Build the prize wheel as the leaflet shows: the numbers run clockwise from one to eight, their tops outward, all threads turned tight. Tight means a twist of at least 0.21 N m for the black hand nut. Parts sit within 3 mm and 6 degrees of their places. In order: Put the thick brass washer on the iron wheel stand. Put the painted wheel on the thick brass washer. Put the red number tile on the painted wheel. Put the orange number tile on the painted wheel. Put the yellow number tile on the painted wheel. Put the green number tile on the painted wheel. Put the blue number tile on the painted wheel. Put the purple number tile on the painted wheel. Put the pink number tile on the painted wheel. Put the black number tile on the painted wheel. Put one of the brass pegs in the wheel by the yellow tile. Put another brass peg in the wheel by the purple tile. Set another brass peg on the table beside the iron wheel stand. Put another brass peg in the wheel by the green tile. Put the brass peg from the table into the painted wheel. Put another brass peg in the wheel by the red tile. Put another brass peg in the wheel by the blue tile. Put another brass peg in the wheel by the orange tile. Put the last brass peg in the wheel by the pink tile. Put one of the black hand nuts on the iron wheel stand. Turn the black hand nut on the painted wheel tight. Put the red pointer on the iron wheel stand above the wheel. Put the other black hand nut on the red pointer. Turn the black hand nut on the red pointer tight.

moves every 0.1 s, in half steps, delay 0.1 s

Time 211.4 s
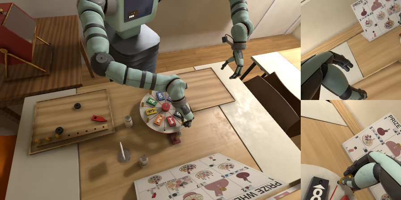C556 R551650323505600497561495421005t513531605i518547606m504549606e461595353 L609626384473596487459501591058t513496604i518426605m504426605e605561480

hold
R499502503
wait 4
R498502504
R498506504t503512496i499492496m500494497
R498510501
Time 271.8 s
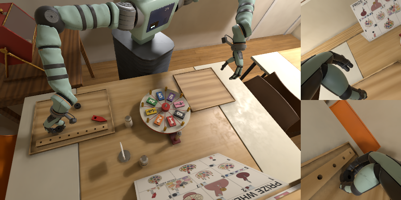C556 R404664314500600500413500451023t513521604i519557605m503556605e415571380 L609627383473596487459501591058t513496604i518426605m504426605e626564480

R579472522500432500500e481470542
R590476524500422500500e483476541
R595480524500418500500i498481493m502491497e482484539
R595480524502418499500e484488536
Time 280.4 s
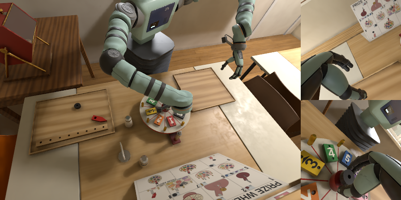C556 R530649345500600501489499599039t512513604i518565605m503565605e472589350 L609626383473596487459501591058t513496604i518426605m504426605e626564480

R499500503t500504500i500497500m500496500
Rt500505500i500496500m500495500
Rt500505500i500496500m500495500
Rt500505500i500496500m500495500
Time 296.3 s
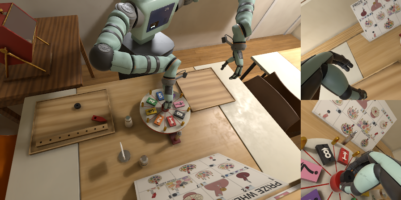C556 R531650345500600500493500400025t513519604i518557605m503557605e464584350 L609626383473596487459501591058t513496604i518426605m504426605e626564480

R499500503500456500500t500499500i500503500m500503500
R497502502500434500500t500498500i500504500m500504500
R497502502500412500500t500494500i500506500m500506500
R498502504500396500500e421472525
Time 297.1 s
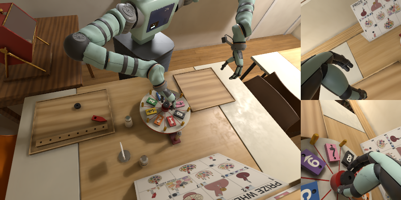C556 R531650346498600500586502449040t513513605i518565605m503565605e442579356 L609626383473596487459501591058t513496604i518426605m504426605e626564480

R497500499502418499500
R500500500502414499500
R501500502502406499500
R499500503503398498500
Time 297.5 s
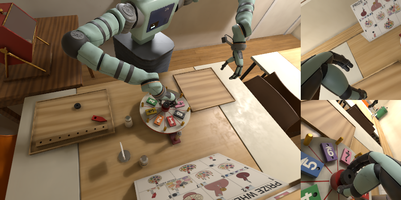C556 R530650345498600499599502511040t513513605i518565605m503565605e442579357 L609626383473596487459501591058t513496604i518426605m504426605e626564480

R499500503503392498500
R501500502502388499500
R501500502500388500500
R498500501501388502500
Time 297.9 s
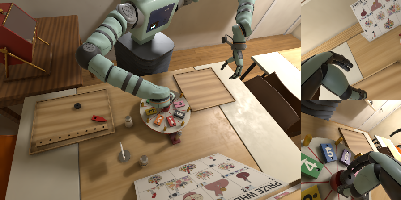C556 R530650345500600499561500579040t513513605i518565605m503565605e453588352 L609626383474596487459501591058t513496604i518426605m504426605e626564480

R498500501501388502500
R501500502499420503500
R501500502499466503500
hold
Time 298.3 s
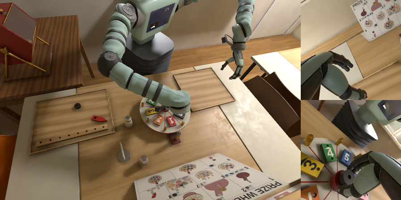C556 R530649345501600500492500600040t513513605i518565605m503565605e470592350 L609627383473596487459501591058t513496604i518426605m504426605e626564480

hold
Rt500502500i500499500m500499500
Rt500506500i500495500m500495500
hold
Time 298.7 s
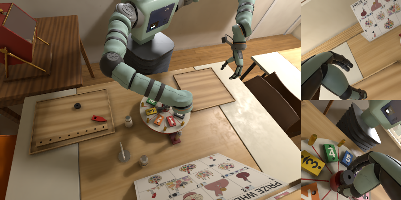C556 R530649345500600500488500599038t513514605i518564605m503565605e471592349 L609626383473596487459501591058t513496604i518426605m504426605e626564480

Rt500505500i500495500m500495500
Rt500505500i500495500m500495500
Rm500495500
Rt499499500i499500500m500495500
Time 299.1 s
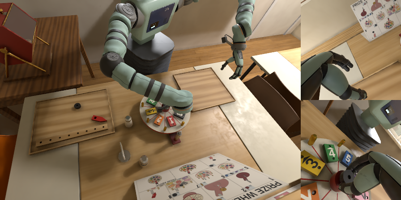C556 R530649345500600500488500599027t513519605i518559605m503559605e471592349 L609626383473596487459501591058t513496604i518426605m504426605e626564480

Rt500505499i499497500m500499500
Rt500511497i499493498m500498498
Rt501515496i500491498m501497498
Rt501512497i500493498
R499502503500516500500t501512497i500492498m500496499
R498502504500538500500
R496502505499566498500t501513497m500495499
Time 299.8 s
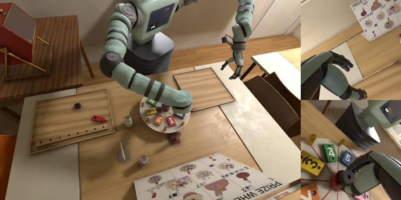C556 R530649345500600500493500600025t513520604i518558605m504558605e470592350 L609626383473596487459501591058t513496604i518426605m504426605e626564480

R498502504500590500500t502515497i499491498e430484508
R499500503500600500500t503517496i499491498
R499500503500604500500i499490497m500495498
R499502503499604498500
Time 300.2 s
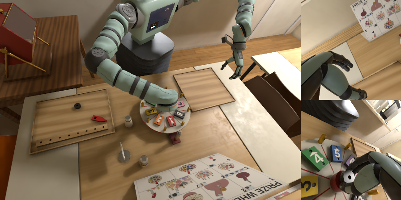C556 R530649345499600500552501586025t512520604i518557605m503558605e456589351 L609626383473596487459501591058t513496604i518426605m504426605e626564480

R499502503499604498500m500494498
R499502503499598498500
R501502502499592498500
R501502502499588498500
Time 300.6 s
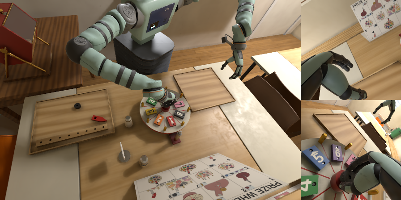C556 R530650346499600500597501526024t513521605i518557605m503558605e443582356 L609626383473596487459501591058t513496604i518426605m504426605e626564480

R499502503502584499500
R499502503502584499500
R501502502499590498500e518504491
R500502500497600499500
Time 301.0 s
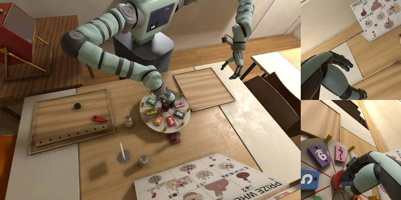C556 R531650346499600501593502462024t513521604i518557605m503558605e441579357 L609627383473596487459501591058t513496604i518426605m504426605e626564480

R502502499497604499500
R502502499498604501500
R499502498498604501500
R499502498498602501500
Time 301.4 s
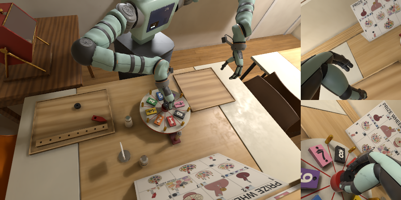C556 R531650346501600501540501409024t513521605i518557605m503557605e451583353 L609626383474596487459501591058t513496604i518426605m504426605e626564480

R500500500497568502500
R500500500498528504500t500517495
hold
Rt501515496i500492498m501496499
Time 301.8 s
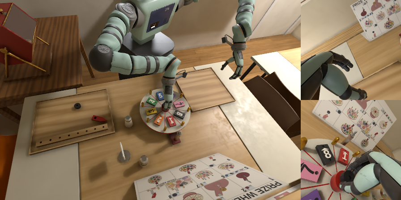C556 R531650345501600500491500400024t513521605i517557605m503557605e463586350 L609627383473596487459501591058t513496604i518426605m504426605e626564480

Rt501514496
R498500501500498500500t500506499i500497500m500498500
R500502500500496500500t500499500i499500500m499500500
R500502500500490500500t500499500i500501500m499501500
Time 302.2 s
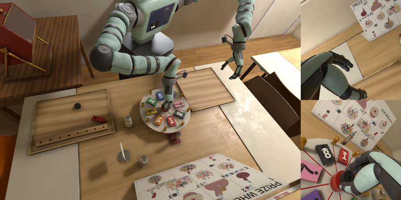C556 R531650345501600500492500400025t513520605i518557605m503558605e464586350 L609626383473596487459501591058t513496604i518426605m504426605e626564480

R500502500500480500500t500499500i500502500m500502500
R498502501500460500500t500499500i500503500m500503500
R498502504500438500500t500496500i500505500m500505500
R498502504500416500500t499494500i500505500m500505500
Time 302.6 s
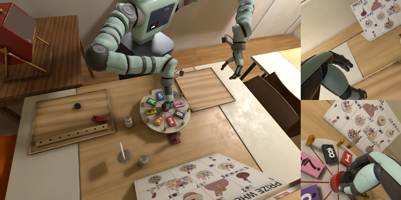C556 R531650345500600500514500401030t513517605i518560605m503560605e459586351 L609627383473596487459501591058t513496604i518426605m504426605e626564480

R498500504500398500500t500496500i500504500m501504500e421472525
R497500502500392500500
R497500502502394499500
R497500502502400499500i500501500
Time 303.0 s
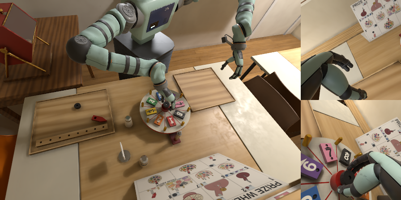C556 R531650346498600500578502437039t513513605i518564605m503565605e445582355 L609626383473596487459501591058t513496604i518426605m504426605e626564480

R498500501501410497500
R497500499501416497500
R499500498502412499500t500501500
R501500502503406498500e524538485
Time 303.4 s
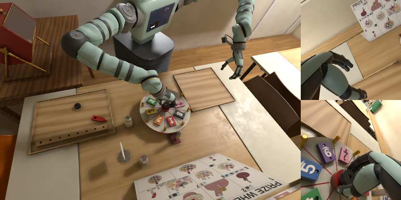C556 R530650345498600499600502500040t513513605i518565605m504565605e441579357 L609626383473596487459501591058t513496604i518426605m504426605e626564480

R502500503503398498500
R499500503502392499500
R499498503502388499500
R499500503503388501500
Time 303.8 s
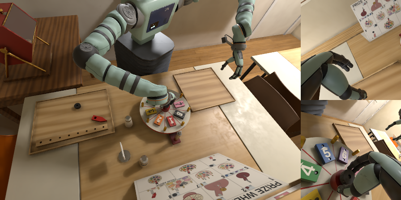C556 R530650345500600499571501570039t513514605i518565605m504565605e449587353 L609626383474596487459501591058t513496604i518426605m504426605e626564480

R501500502501388502500e593520483
R500500500500386500500
R500498500500416500500
R501500502499462503500
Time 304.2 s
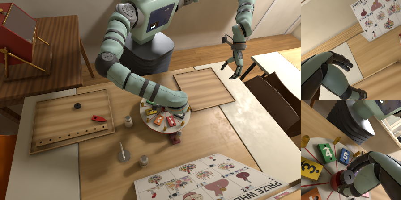C556 R530650345501600500497500600039t513514605i518565605m504565605e467593350 L609626383474596487459501591058t513496604i518426605m504426605e626564480

hold
hold
Rt499501500m500499500
Rt499506500i500495500m500495500
hold
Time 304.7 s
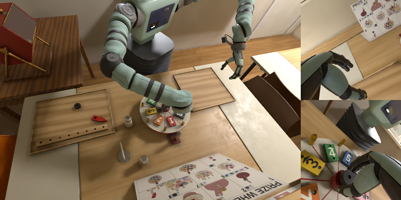C556 R530650345500600500488500599039t513514605i518565605m504565605e471593350 L609626383474596487459501591058t513496604i518426605m504426605e626564480

Rt500506500i500495500m500495500
Rt500505500i500495500m500495500
Rt500506500i500495500m500495500
Rt500504499i500498500m500499500
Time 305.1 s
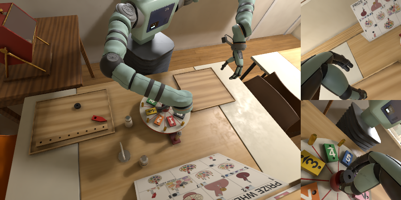C556 R530650345500600500488500599027t512520605i518560605m504559606e471593350 L609626383473596487459501591058t513496604i518426605m504426605e626564480

Rt501510497i500495498m500498498
Rt502516495i500491497m500496497
R498502501500514500500t502517495i500490497m500494498
R496500505500536500500
R496500505500562500500i499489498
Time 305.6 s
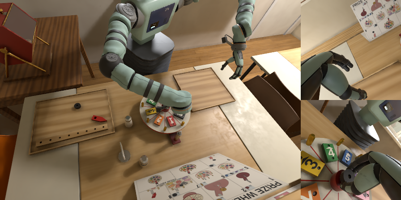C556 R530650345500600500496500600024t512522604i518559605m503558605e470593350 L609627383473596487459501591058t513496604i518426605m504426605e626564480

R496500505500586500500i499490498
R498500504499600498500e421478513
R499500506499604498500
R499500506499604498500
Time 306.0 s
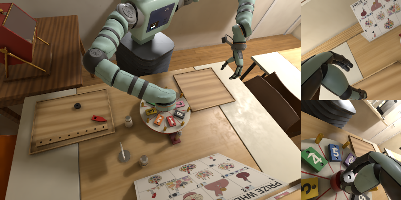C556 R530650345499600499558501581024t511522604i518558605m503558605e456590351 L609626383473596487459501591058t513496604i518426605m504426605e626564480

R499502503502604499500
R499502503502600499500
R499502503499594498500
R499502503499588498500
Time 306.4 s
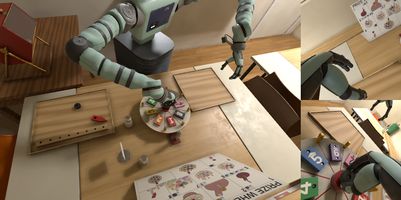C556 R530650346498600500598502519024t512522604i518558605m503558605e443583356 L609626383473596487459501591058t513496604i518426605m504426605e626564480

R500502504499584498500
R500502504500584500500
R501502502500590500500
R501502502499600498500t505516495e530516484
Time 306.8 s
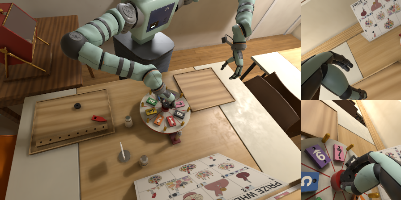C556 R530650346498600501590502456024t511522604i518558605m503558605e440580357 L609627383473596487459501591058t513496604i518426605m504426605e626564480

R503500501496606498500
R502500499497606499500
R502500499498604501500
R502500499498602501500
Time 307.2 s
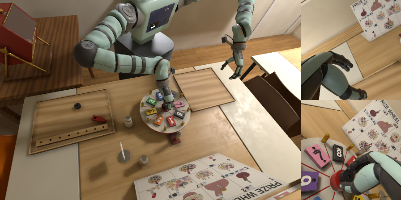C556 R531650346500600502533501406024t514521604i518558605m503557605e450584353 L609626383474596487459501591058t513496604i518426605m504426605e626564480

R502500499497574502500
hold
R500500500498506501500
R500500500
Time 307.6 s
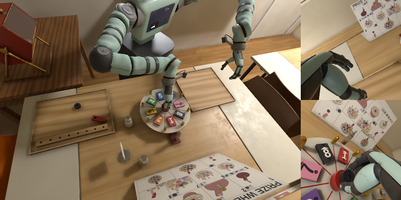C556 R531650345500600500491500400024t513521604i518558605m503557605e463587350 L609626383473596487459501591058t513496604i518426605m504426605e626564480

Rt502516496i499491498m500497499
Rt501507499i500496499m500498500
R502500499500498500500t500499500i500501500m500501500
R503500501500490500500
R503500501500482500500t501499500i500502500m500502500
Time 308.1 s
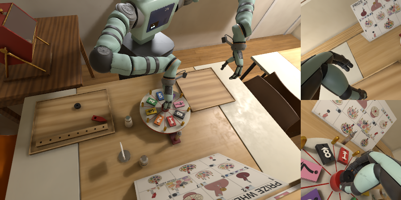C556 R531650345500600500492500400026t512520605i518558605m503557605e463587350 L609626383473596487459501591058t513496604i518426605m504426605e626564480

R501500502500462500500t501499500i500502500m500502500
R499502503500440500500t501497500i500504500m500504500e448490511
R498502504500418500500t500494500i500505500m500506500
R498500504500400500500t500495500
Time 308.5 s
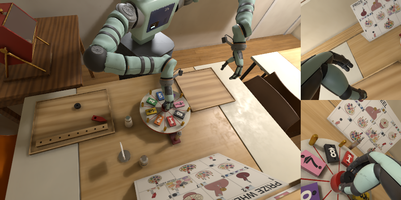C556 R531650345500600501520501402031t513518605i518561605m503560605e456587351 L609626383473596487459501591058t513496604i518426605m504426605e626564480

R497502502502394499500t500497500
R497502502502394499500m501501500
R497500502501400497500
R497500502502410496500
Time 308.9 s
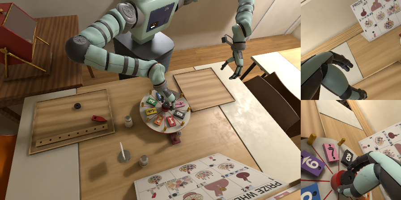C556 R531650346498600500583502444039t513513605i518565605m503565605e442581356 L609626383473596487459501591058t513496604i518426605m504426605e626564480

R497500499501416497500
R499500498502414499500
R500500500502406499500
R501500502502398499500
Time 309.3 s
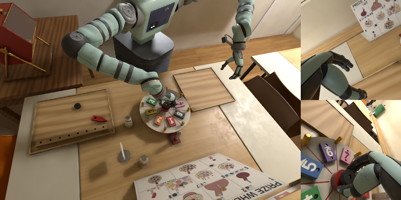C556 R530650346498600499600502507040t513513605i518565605m504565605e441580357 L609626383473596487459501591058t513496604i518426605m504426605e626564480

R499500503502392499500
R499500503503388501500
R498500501503388501500
R501500502503388501500
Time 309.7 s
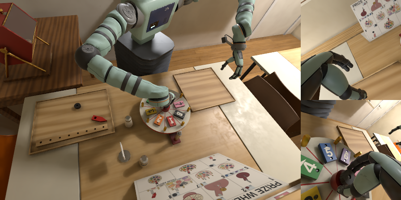C556 R530650345500600499565501576040t513513605i518565605m504565605e452589352 L609626383474596487459501591058t513496604i518426605m504426605e626564480

R501500502501386502500
R500500500498412501500
R500500500498458501500
hold
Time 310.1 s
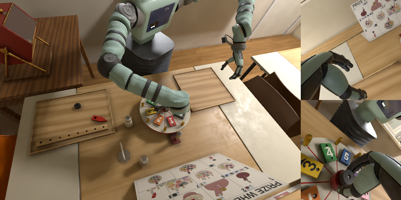C556 R530650345501600500493500600040t513513605i518565605m504565605e469594350 L609627383473596487459501591058t513496604i518426605m504426605e626564480

hold
hold
Rt500506500i500495500m500495500
hold
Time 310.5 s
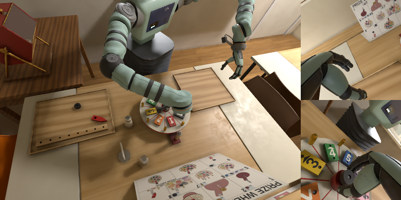C556 R530650345500600500488500599040t513513605i518565605m504565605e471594350 L609626383474596487459501591058t513496604i518426605m504426605e626564480

Ri500495500m500495500
Rt500505500m500495500
R499502503t500505500i500500499m500495500
Ri500501500m500499500
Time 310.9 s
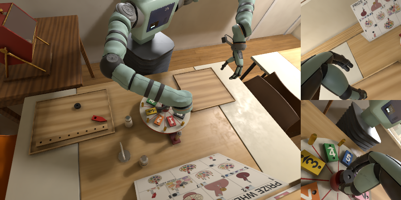C556 R530650345500600500489500599029t513519605i518561606m504560606e471594350 L609626383473596487459501591058t513496604i518426605m504426605e626564480

Rt500502499i500498499m500498499
Rt500508498i500493499m500496498
Rt501514496i500489498m500494498
Rt501516496i500489498m500493498
R498500501500512500500
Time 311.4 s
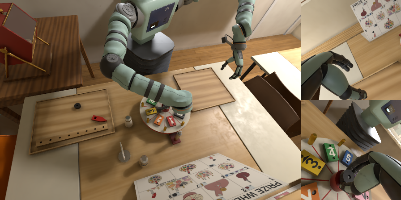C556 R530650345500600500489500599025t513521604i518559605m504559605e471594350 L609626383473596487459501591058t513496604i518426605m504426605e626564480

R497500502500532500500
R498500504500558500500t501513496i499492498m500495498
R498502504500584500500t502514496i499492498m500494498e431486507
R498502504500600500500t503516495i499491498
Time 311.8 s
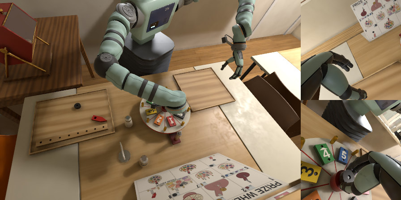C556 R530650345500600500521500598025t512521604i518558605m503558605e465594350 L609626383473596487459501591058t513496604i518426605m504426605e626564480

R498500504500604500500
R499500503499604498500t504516496
R499500503499606498500
R499502503499602498500
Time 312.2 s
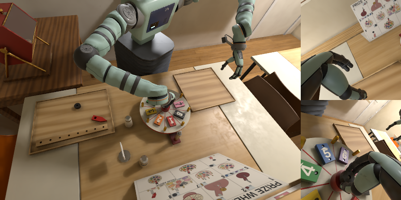C556 R530650345499600499584501555024t512521604i518558605m503558605e449588353 L609626383473596487459501591058t513496604i518426605m504426605e626564480

R499502503499594498500
R499502503501588497500
R500502504502584499500
R500502504500584500500
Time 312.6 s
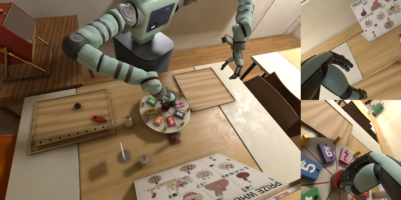C556 R530650346499600500599501488024t512522604i518558605m503558605e440581357 L609626383473596487459501591058t513496604i518426605m504426605e626564480

R500502504499590498500
R501502502499598498500e528514485
R503502501497604499500
R503500501497606499500
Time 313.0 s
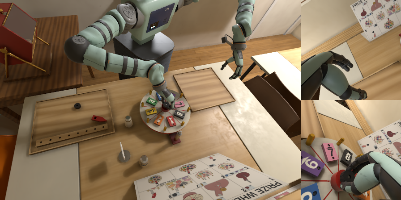C556 R531650346500600502568501427024t512522604i518558605m503558605e443582356 L609626383474596487459501591058t513496604i518426605m504426605e626564480

R502500499498604501500
R502502499498604501500
R502500499497576502500t504516495i499490497m500495499
R501500502497534502500
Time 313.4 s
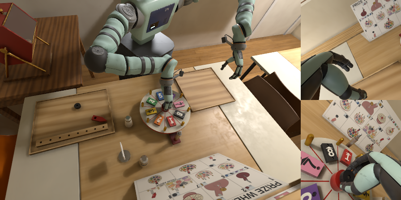C556 R531650345501600501499501400024t512521604i518558605m503558605e458588351 L609626383474596487459501591058t513496604i518426605m504426605e626564480

R500500500
R500500500
Rt504516496i499491498m501496499
Rt502508498i500496499m500498499
R502500499500498500500t499500500i501500500m500501500
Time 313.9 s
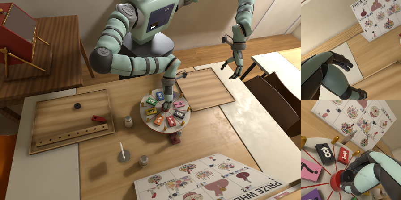C556 R531650345500600500491500400024t513521604i518558605m503557605e463588350 L609626383474596487459501591058t513496604i518426605m504426605e626564480

R502500499500492500500t500499500i500501500
R503500501500482500500t500499500i500502500m500502500
R501502502500464500500t501499500i500503500m500502500
R499502503500444500500t501498500i500504500m500503500
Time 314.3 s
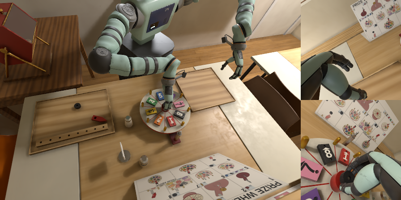C556 R531650345500600500498500400028t512519605i518559605m503559605e461588350 L609626383473596487459501591058t513496604i518426605m504426605e626564480

R497502502500420500500t501494500i500505500m500506500
R497502502500400500500i500503500e419470524
R498500504502392499500t500497500i500502500m501503500
R496500505502390499500
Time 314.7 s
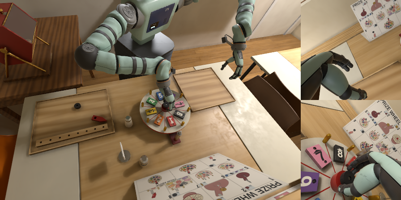C556 R531650345499600501552501415038t513514605i518564605m503564605e448586354 L609626383473596487459501591058t513496604i518426605m504426605e626564480

R495502503501396497500
R497500499501406497500
R499498498501412497500
R499500498502410499500
